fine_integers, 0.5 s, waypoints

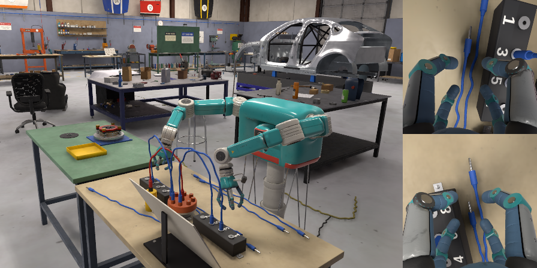R 543 -341 117, 3 -35 -93, -52 79 -32, 47, tips 0 -30 123, 30 0 123, 0 31 123, -31 0 123. L 534 224 116, 6 37 -93, 56 76 34, 48, tips 0 30 123, 30 0 123, 0 -31 123, -31 0 123. Base. Camera 1433 1184 803, -58 -76 -28, -80 60 2
54323,-34057,11708,8344,-29099,5483,4749,0,-3029,12327,3018,0,12306,0,3059,12313,-3053,0,12309,53418,22448,11609,-8968,-28947,-5793,4772,0,3025,12294,2999,0,12327,0,-3087,12310,-3051,0,12292,0,0,0

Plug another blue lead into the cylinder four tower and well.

53782,-36579,7011,10871,-26305,7428,4740,0,-3007,12339,3004,0,12315,0,3042,12314,-3015,0,12287,53355,25116,7010,-11353,-26114,-7449,4775,0,3032,12351,3021,0,12357,0,-3110,12345,-3015,0,12276,2,-1,-1
